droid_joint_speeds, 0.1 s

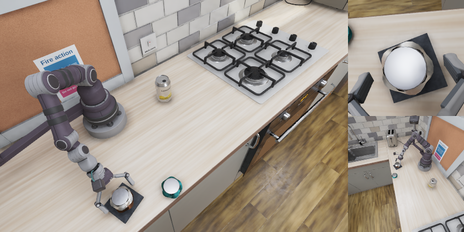R joints 51 51 17 104 -13 3 134, 320 -144 48, 56 6 -83, 10 -99 0, 92. Camera 600 -148 671, -48 42 -77, 71 71 -5

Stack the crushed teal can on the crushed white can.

[0.04, -0.28, 0.04, 0.15, 0.00, 0.12, 0.08, 0.00]
